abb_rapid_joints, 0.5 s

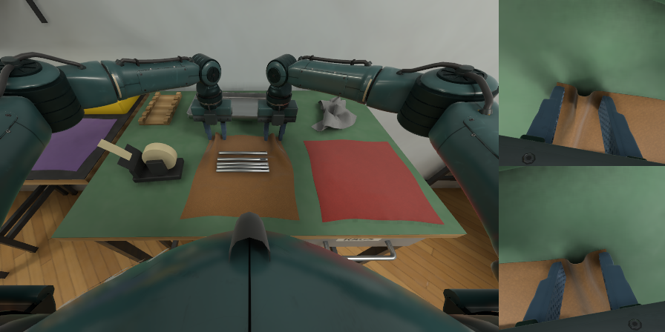R joints 91 15 -99 65 94 -83 49, 564 -79 833, 0 0 -100, 1 -100 0, 37. L joints 93 19 -104 66 98 -80 46, 568 109 833, 1 0 -100, -1 -100 0, 38. Torso joints 301. Base. Head 0 50. Camera 105 0 1225, 64 0 -76, 0 -100 0
T_ROB_R: MoveAbsJ [90.8,15.1,-98.8,64.5,94.5,-82.6,48.6], vmax, fine, tool0;
T_ROB_R: g_MoveTo 37.0;
T_ROB_L: MoveAbsJ [93.5,18.6,-103.6,66.2,97.9,-79.7,46.2], vmax, fine, tool0;
T_ROB_L: g_MoveTo 37.7;
Set_torso [301.2];
Set_base [0.0,0.0,0.0];
Set_head [0.1,50.0];

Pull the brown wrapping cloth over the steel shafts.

T_ROB_R: MoveAbsJ [90.3,14.6,-98.9,64.0,94.4,-82.3,48.7], vmax, fine, tool0;
T_ROB_R: g_MoveTo 26.2;
T_ROB_L: MoveAbsJ [93.1,18.0,-103.6,65.6,97.9,-79.6,46.1], vmax, fine, tool0;
T_ROB_L: g_MoveTo 26.9;
Set_base [0.1,0.3,0.0];
Set_head [0.2,49.9];
